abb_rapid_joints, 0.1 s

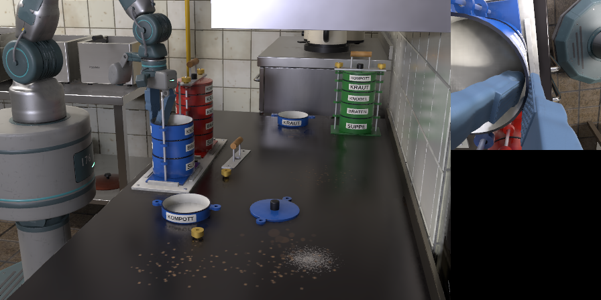R joints 18 16 127 0 36 -78, 419 -123 132, 0 0 -100, -87 49 0, 4. Torso joints 19. Base. Camera 770 -1426 505, -12 94 -32, 99 13 0
MoveAbsJ [17.5,16.1,127.2,-0.2,36.4,-78.3], vmax, fine, tool0;
g_MoveTo 3.9;
Set_torso [18.7];
Set_base [0.0,0.0,0.0];

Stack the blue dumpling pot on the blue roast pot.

MoveAbsJ [17.6,16.2,127.2,-0.2,36.5,-78.4], vmax, fine, tool0;
g_MoveTo 15.9;
Set_base [0.0,0.2,0.0];
